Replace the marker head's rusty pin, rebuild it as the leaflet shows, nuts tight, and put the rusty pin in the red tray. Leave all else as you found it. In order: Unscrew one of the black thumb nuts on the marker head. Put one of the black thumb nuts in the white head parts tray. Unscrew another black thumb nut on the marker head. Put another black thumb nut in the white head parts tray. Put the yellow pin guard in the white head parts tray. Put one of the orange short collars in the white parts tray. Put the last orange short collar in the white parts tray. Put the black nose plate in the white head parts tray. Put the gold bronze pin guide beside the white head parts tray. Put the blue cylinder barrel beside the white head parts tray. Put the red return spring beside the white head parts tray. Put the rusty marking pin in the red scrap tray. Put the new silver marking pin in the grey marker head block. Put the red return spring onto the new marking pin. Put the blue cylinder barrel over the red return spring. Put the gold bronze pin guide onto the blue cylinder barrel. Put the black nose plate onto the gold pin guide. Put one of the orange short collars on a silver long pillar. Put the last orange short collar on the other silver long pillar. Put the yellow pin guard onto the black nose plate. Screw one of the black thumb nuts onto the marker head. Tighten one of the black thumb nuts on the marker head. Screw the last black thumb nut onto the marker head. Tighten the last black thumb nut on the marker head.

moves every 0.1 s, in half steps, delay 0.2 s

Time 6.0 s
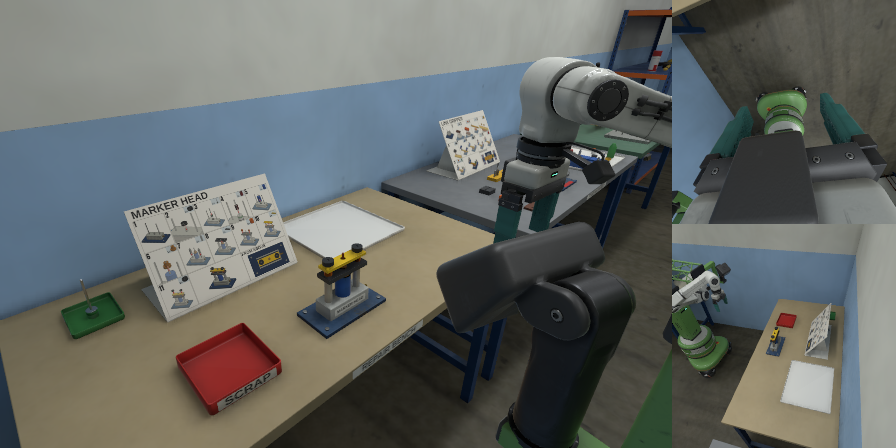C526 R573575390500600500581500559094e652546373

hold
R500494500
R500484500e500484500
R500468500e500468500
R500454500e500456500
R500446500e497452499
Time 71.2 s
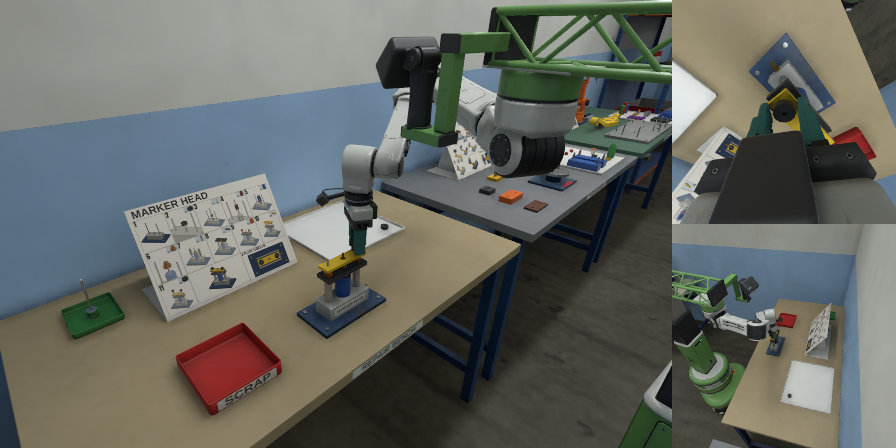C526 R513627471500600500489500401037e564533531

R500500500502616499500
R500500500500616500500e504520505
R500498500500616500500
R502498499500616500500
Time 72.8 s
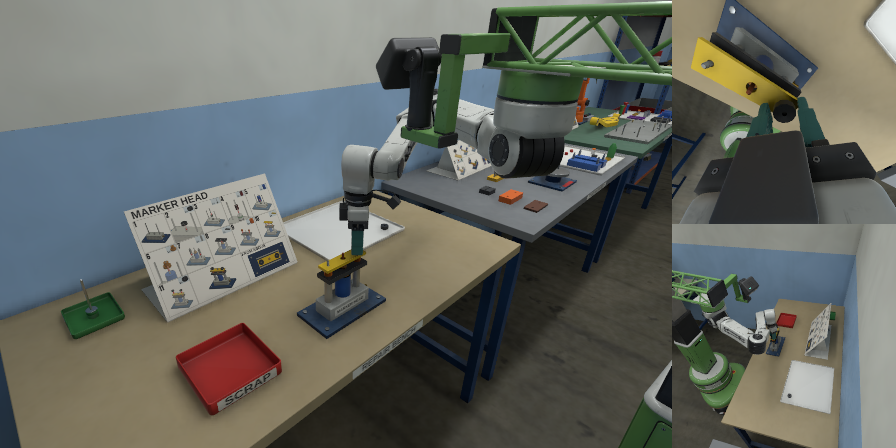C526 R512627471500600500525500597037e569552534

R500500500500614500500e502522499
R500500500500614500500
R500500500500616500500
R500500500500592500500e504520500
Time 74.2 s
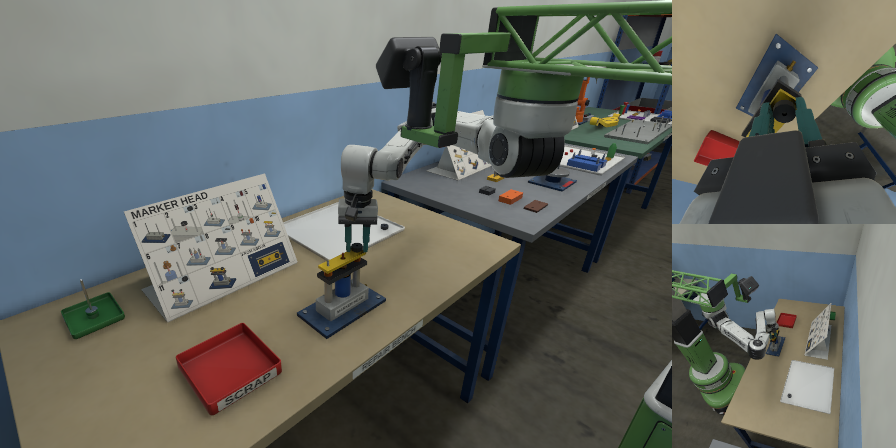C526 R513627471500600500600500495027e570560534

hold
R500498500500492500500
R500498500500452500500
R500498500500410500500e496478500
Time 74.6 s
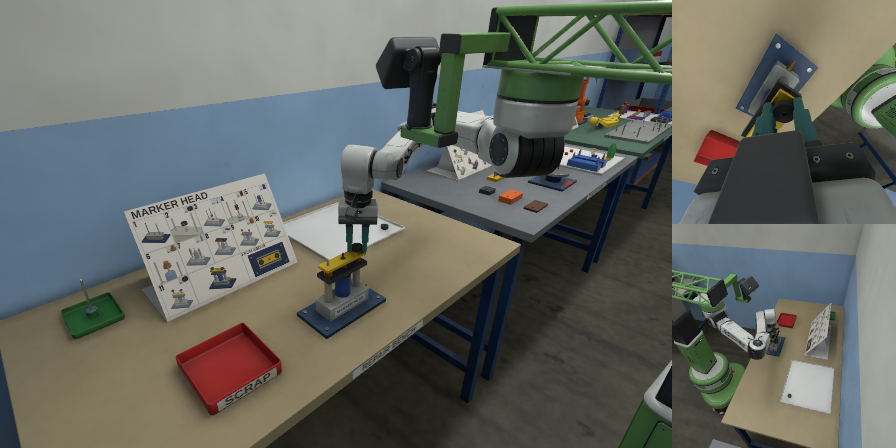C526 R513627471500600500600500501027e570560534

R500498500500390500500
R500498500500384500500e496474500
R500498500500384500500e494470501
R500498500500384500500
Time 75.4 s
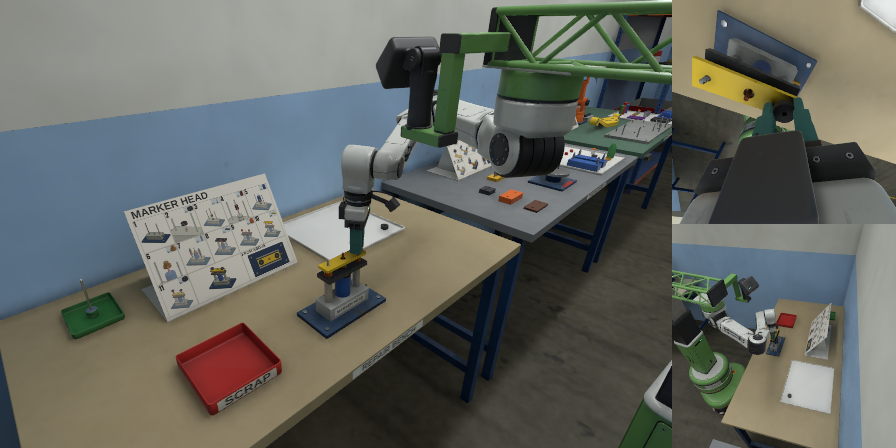C526 R513627471500600500492500600027e568549534

R500498500500384500500
R500498500500384500500
R500498500500384500500e493476494
R500498500500384500500
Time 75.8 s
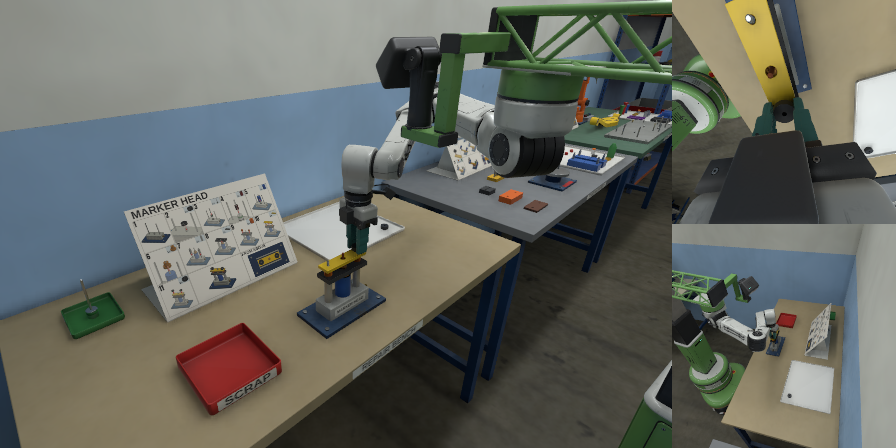C526 R513627471500600500427500568027e567545533

R500498500500384500500
R500498500500384500500e493474494
R500498500500384500500
R500498500500384500500
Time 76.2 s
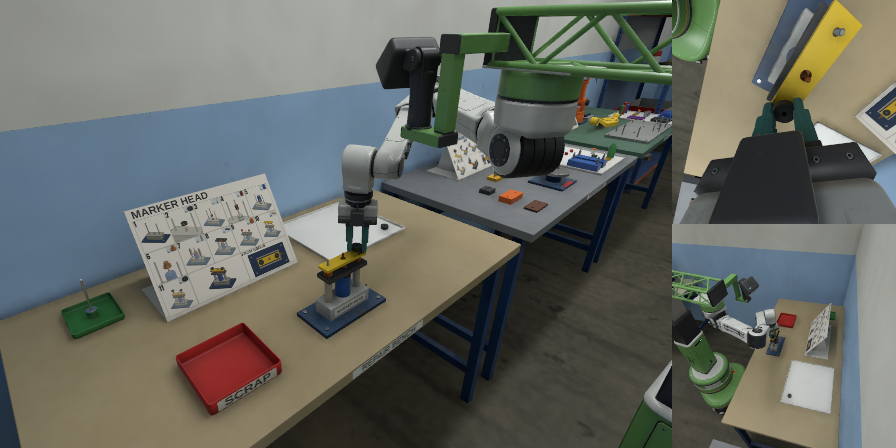C526 R513627471500600500402500480027e566540533

R500498500500384500500e492476492
R500498500500384500500
R500498500500384500500
R500498500500384500500e495476494
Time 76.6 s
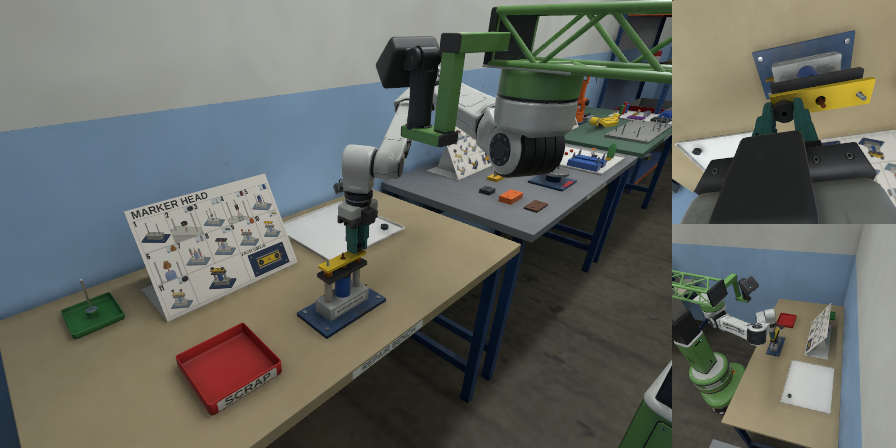C526 R513627471500600500441500419027e565535531

R500498500500384500500
R500498500500384500500e491476489
R500498500500384500500
R500498500500392500500
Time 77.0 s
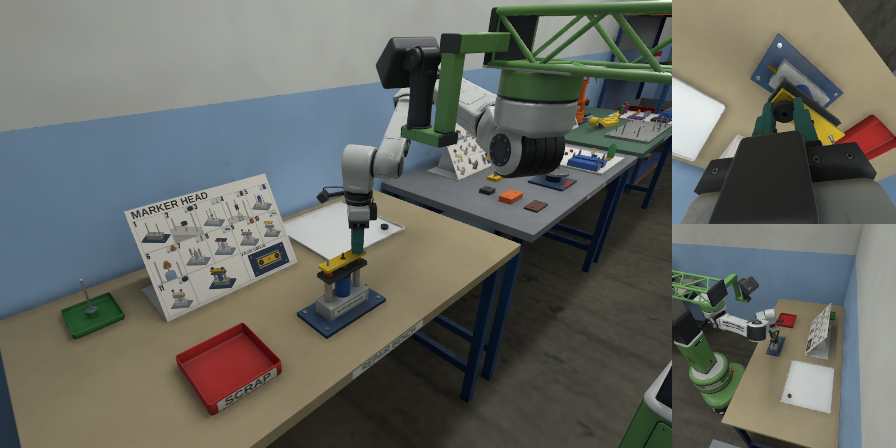C526 R513627471500600500522500402027e563531530

R500498500500430500500
R500498500500472500500e499490498
hold
hold
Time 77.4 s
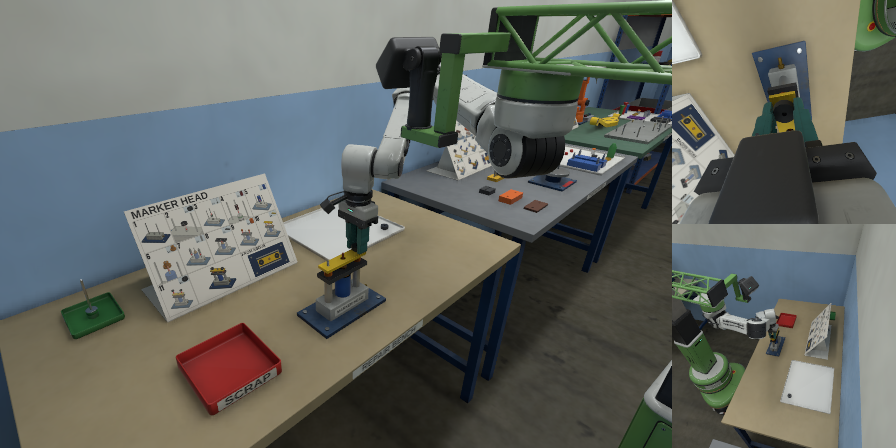C526 R513627471500600500568500427027e562528529

hold
R500498500500500500510
hold
hold
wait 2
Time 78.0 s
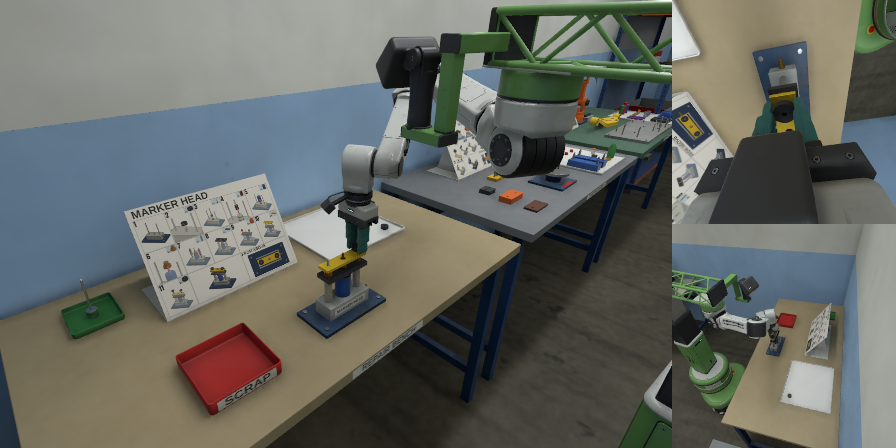C526 R513627471500600500568500427036e562528529

hold
R502500499500526500500
R502500499500570500500
R500500500500604500500e505516506
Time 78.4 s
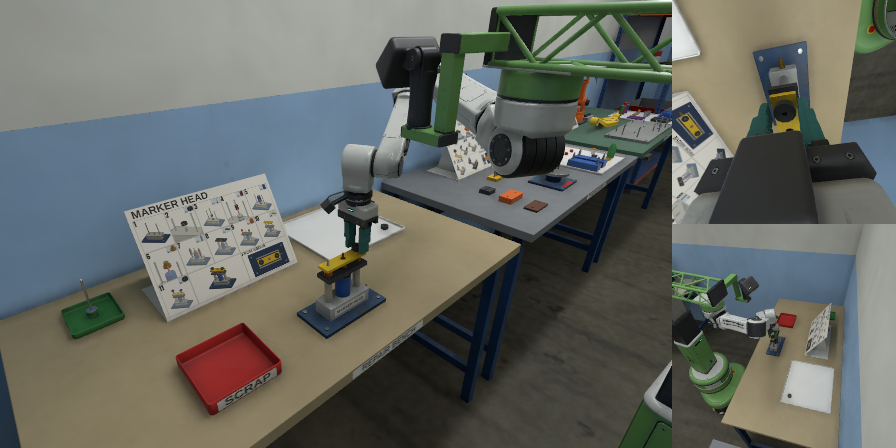C526 R513627471500600500563500422037e563528529

R500500500500614500500
R499500498500616500500
R500500500500616500500e504520505
R500500500502616499500
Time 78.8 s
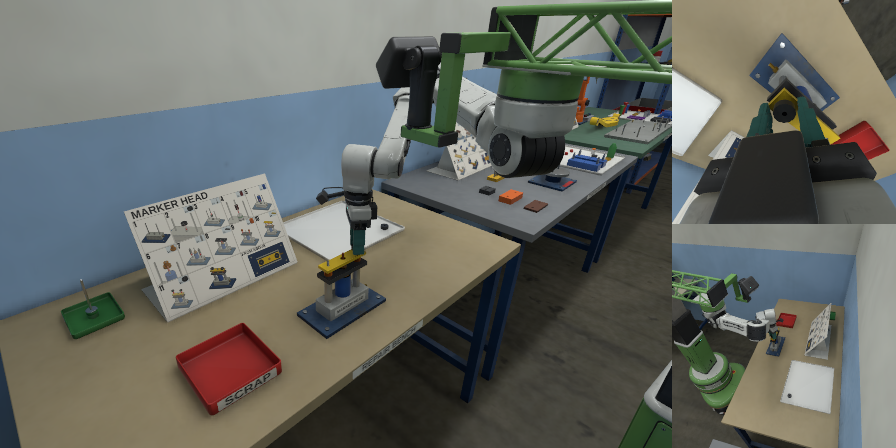C526 R513627471500600499478500402037e564533531

R500498500502616499500
R500498500500616500500e508520508
R500500500500616500500
R500500500500616500500e503520503
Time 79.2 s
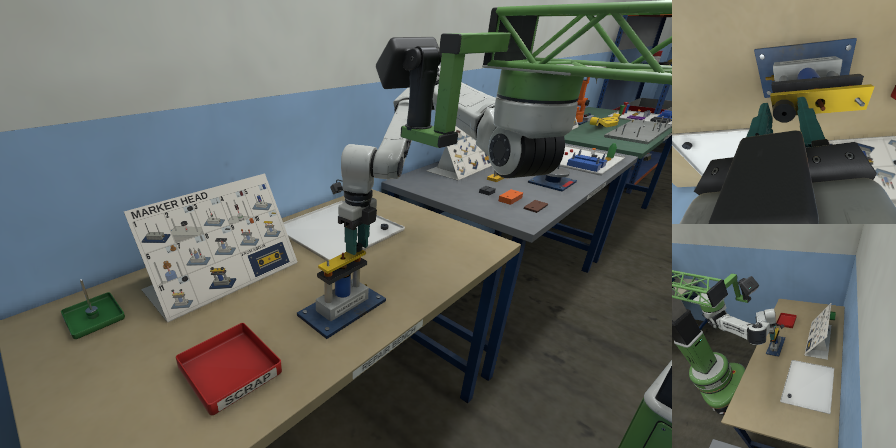C526 R513627471500600500418500443037e565537532

R500500500500616500500
R502500499500616500500
R502500499500616500500e503522501
R499500498500616500500
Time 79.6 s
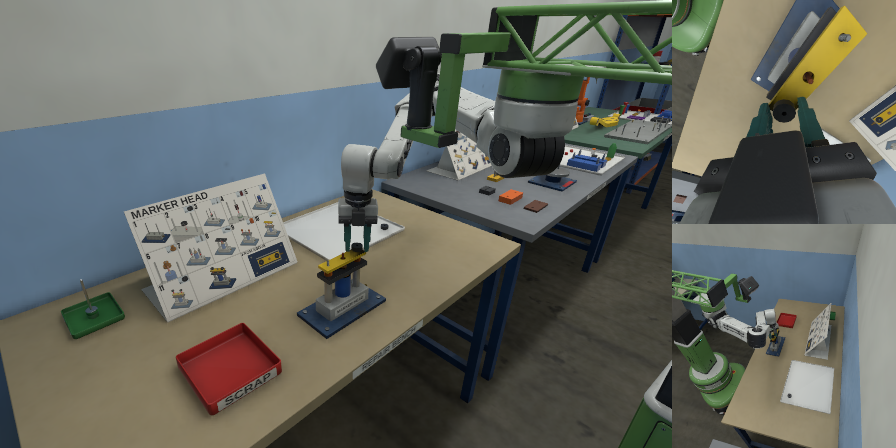C526 R513627471500600500403500523037e567542533

R500498500500616500500
R500498500500616500500e503522501
R500500500500616500500
R500500500500616500500e503518501
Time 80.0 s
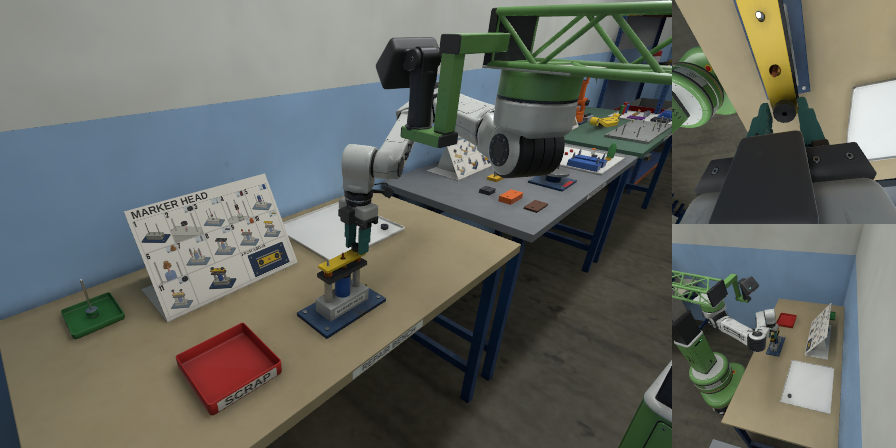C526 R513627471500600500453500588037e568547534

R502500499500616500500
R500500500500614500500
R500500500500614500500e503524503
R500500500500616500500
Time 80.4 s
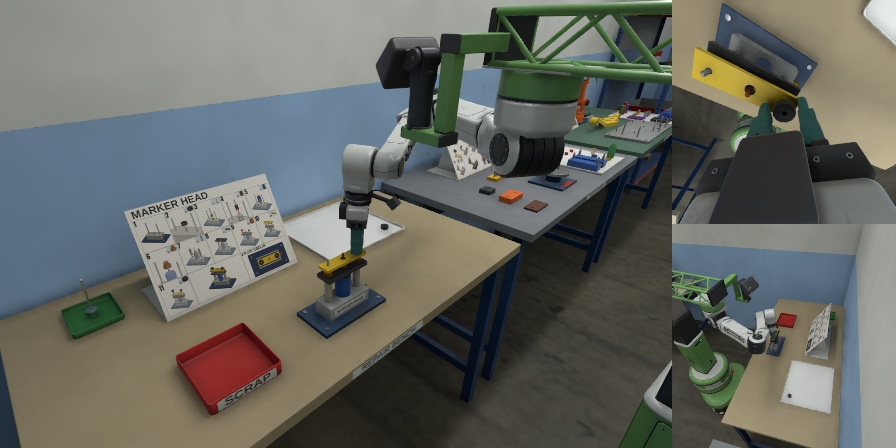C526 R513627471500600500544500590037e569552534

R501500497500616500500e505524502
R500500500500616500500
R500498500500616500500e504524500
R500498500500590500500
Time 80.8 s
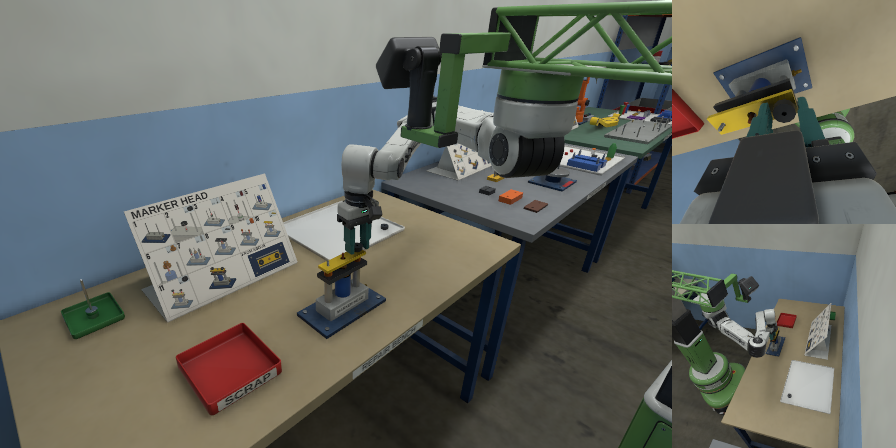C526 R513627471500600500596500526037e570557534

R500500500500546500500
R500500500
hold
hold
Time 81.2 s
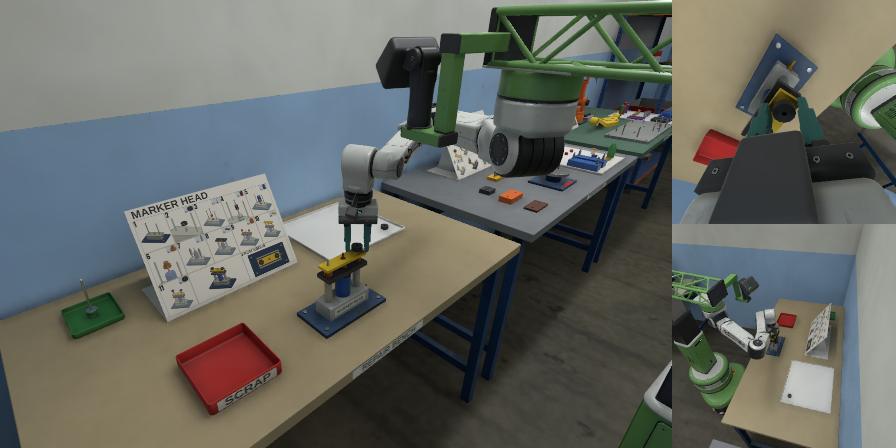C526 R513627471500600500600500496037e570560534

R500500500500500500463
hold
hold
hold
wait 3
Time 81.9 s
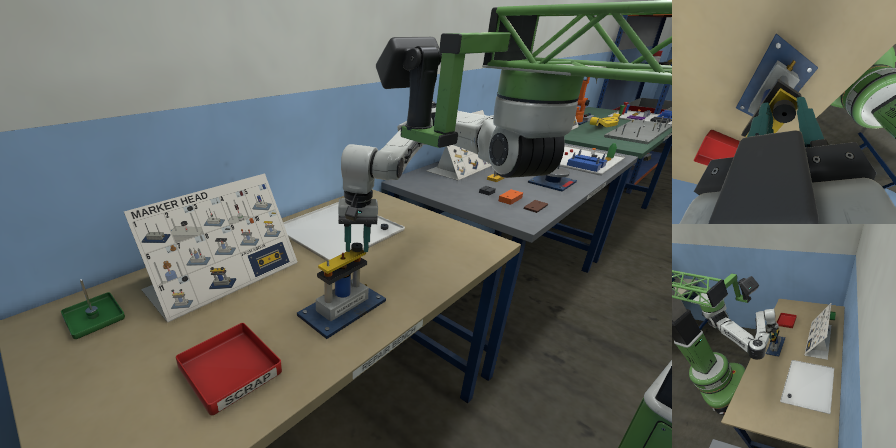C526 R513627471500600500600500496028e570560534

hold
R500498500500474500500
R500498500500430500500e496480500
R500498500500396500500
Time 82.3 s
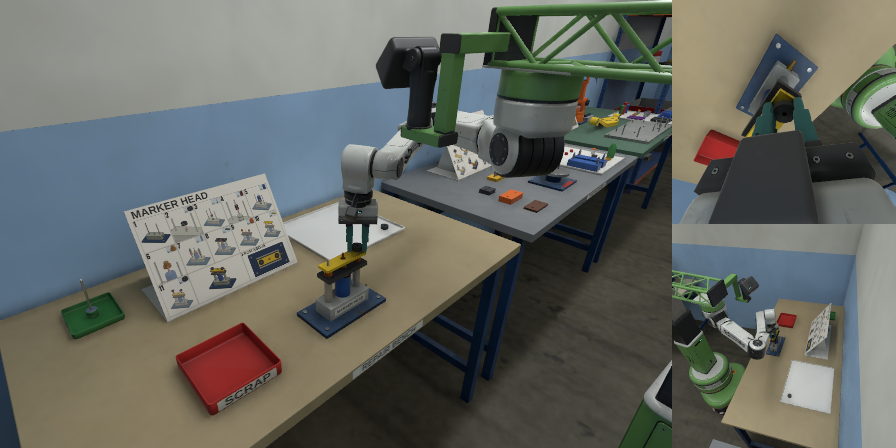C526 R513627471500600500600500509027e570559534

R500498500500386500500e496472500
R500498500500384500500
R500498500500384500500e496470500
R500498500500384500500
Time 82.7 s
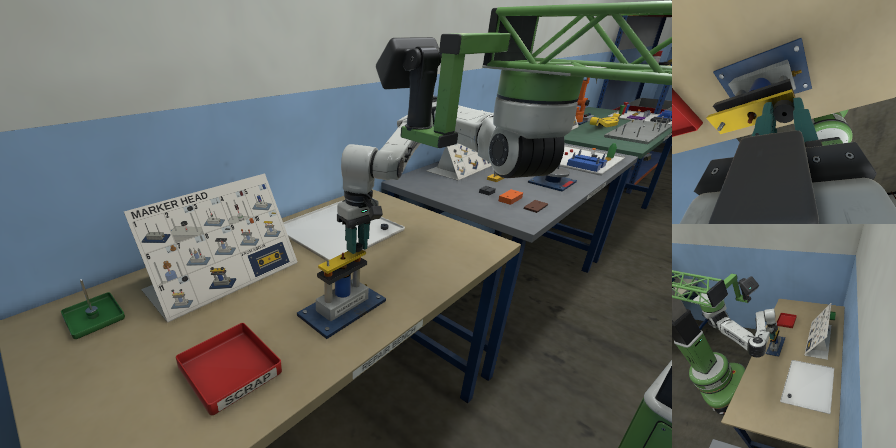C526 R513627471500600500561500579027e569554534

R500498500500384500500
R500498500500384500500e495472498
R500498500500384500500
R500498500500384500500
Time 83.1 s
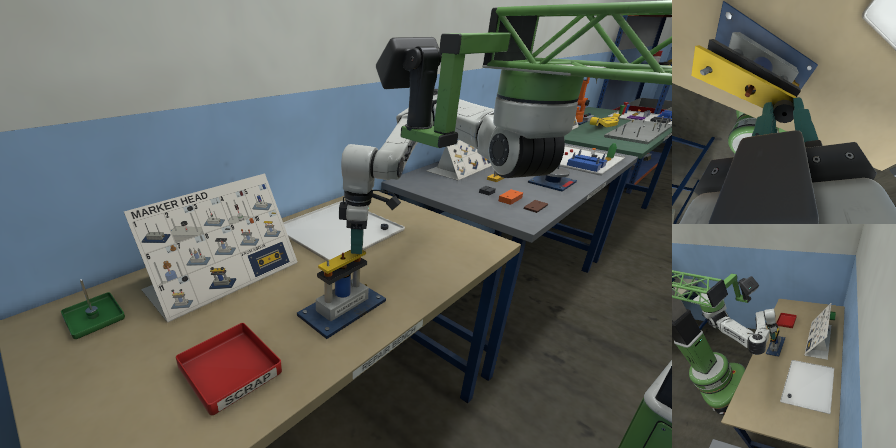C526 R513627471500600500491500600027e568549534

R500498500500384500500e493478494
R500498500500384500500
R500498500500384500500e493474494
R500498500500384500500
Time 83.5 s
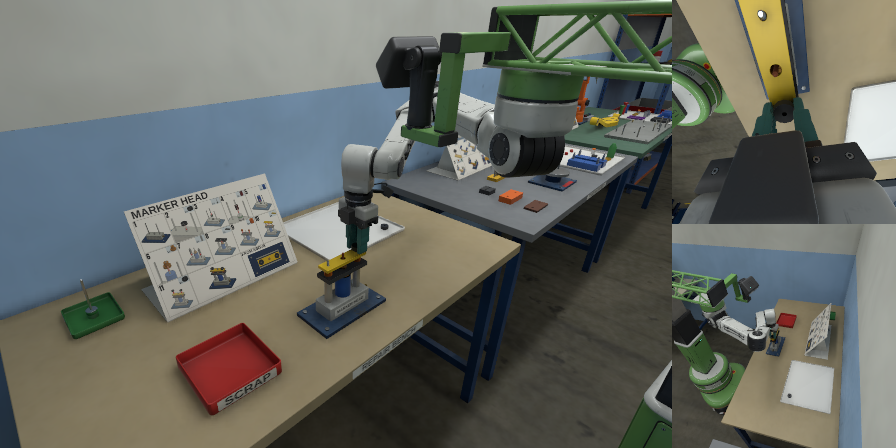C526 R513627471500600500420500560027e567544533

R500498500500384500500
R500498500500384500500e492474492
R500498500500384500500
R500498500500384500500
